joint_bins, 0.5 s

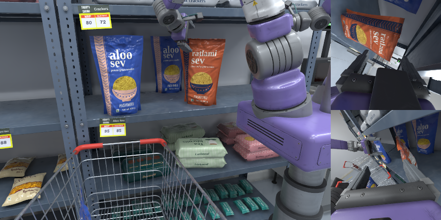R joints -27 -5 -24 146 94 47 53, 349 -7 1267, 42 89 -19, 84 -46 -28, 94. L joints -16 1 -49 121 65 57 -29, 437 255 1241, 65 -65 -39, 33 -21 92, 94. Torso joints 319. Camera -472 603 1242, 92 -24 -32, -26 -97 -1

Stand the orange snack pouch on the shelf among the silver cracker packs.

128 128 128 128 128 128 128 255 128 127 128 129 127 128 128 255 128
